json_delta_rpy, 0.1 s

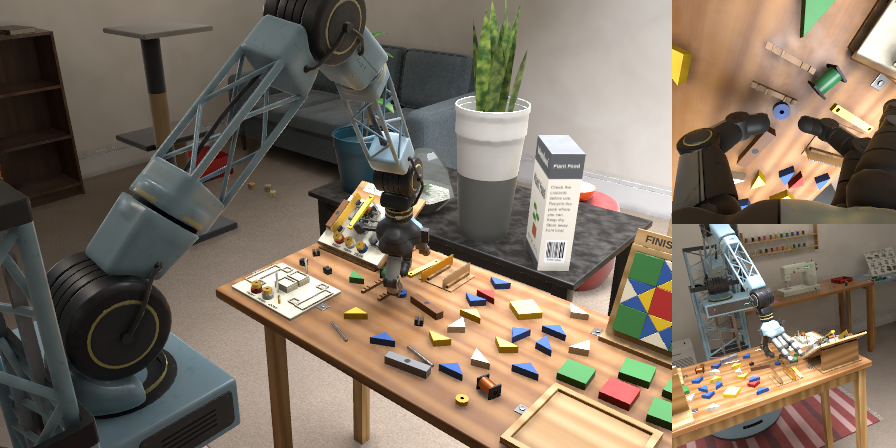R 769 83 36, 13 6 -99, 90 41 14, 34, tips 0 -30 158, 30 125 157, 0 28 160, -30 121 161. Base. Camera -212 -713 754, 64 65 -41, 71 -71 -2

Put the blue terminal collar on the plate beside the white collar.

{"arm": {"position": {"x": 0.7, "y": -0.4, "z": -3.7}, "rotation": {"roll": 0.0, "pitch": 0.0, "yaw": -0.2}}}
